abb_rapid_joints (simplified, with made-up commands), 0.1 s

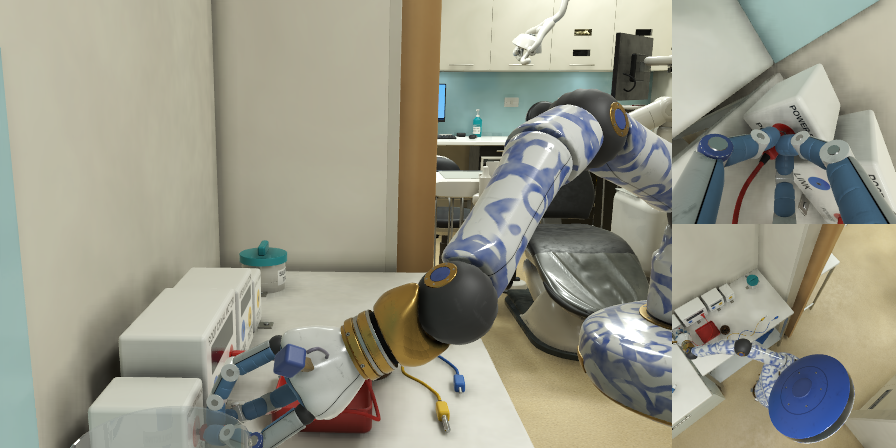R joints -44 62 21 63 80 -48 -11, 622 528 958, 86 16 -48, 39 -82 43, 2, tips 0 -13 145, -1 0 141, -11 7 145. Torso joints 527. Base. Camera 384 1070 1269, 21 -96 -20, -98 -22 0
MoveAbsJ [-44.2,61.7,20.6,63.4,80.4,-47.7,-11.4], v10, fine, tool0;
g_MoveTo 1.9;
Set_thumb [0.0,-12.9,145.0];
Set_index [-0.5,0.0,140.9];
Set_middle [-11.3,7.3,145.0];
Set_torso [527.4];
Set_base [0.0,0.0,0.0];

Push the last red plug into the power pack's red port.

MoveAbsJ [-44.2,62.3,20.4,62.7,80.3,-47.6,-12.0], v30, fine, tool0;
g_MoveTo 0.0;
Set_thumb [0.0,-8.9,143.0];
Set_index [-3.5,-2.0,138.9];
Set_middle [-6.3,4.4,142.0];
